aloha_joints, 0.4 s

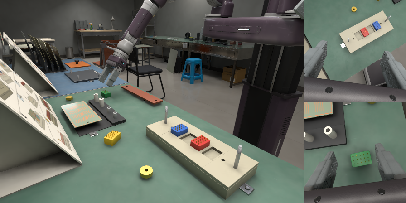R joints 14 42 80 23 86 19 69, 584 -246 74, 58 19 -79, 29 -96 -1, 68. L joints 63 2 20 126 55 45 48, 302 377 352, 53 -23 -82, -40 -92 -1, 94. Torso joints 878. Base. Camera 678 585 324, -33 -86 -39, -93 36 2
[1.102, 0.029, 0.344, 2.206, 0.962, 0.782, 0.846, 1.00, 0.246, 0.737, 1.396, 0.402, 1.500, 0.330, 1.204, 0.72, 0.878, 0.000, 0.000, 0.000]

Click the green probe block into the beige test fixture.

[1.102, 0.028, 0.344, 2.207, 0.962, 0.782, 0.845, 1.00, 0.251, 0.789, 1.381, 0.366, 1.511, 0.329, 1.190, 0.72, 0.878, 0.000, 0.000, 0.000]
